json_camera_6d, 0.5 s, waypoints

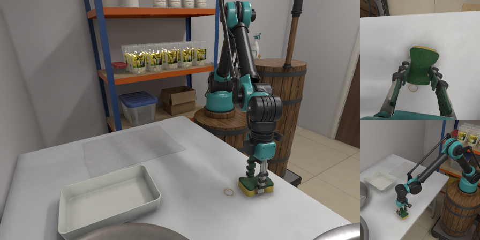R 247 202 696, 4 92 39, 24 37 -90, 44. Camera 498, -3 -92 -40
{"arm": {"position": [0.247, 0.202, 0.696], "rotation": [0.971, -0.125, 0.206, 0.238, 0.371, -0.898], "gripper": 0.044}}

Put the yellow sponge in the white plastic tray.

{"arm": {"position": [0.233, 0.182, 0.748], "rotation": [0.971, -0.125, 0.204, 0.237, 0.380, -0.894], "gripper": 0.042}}
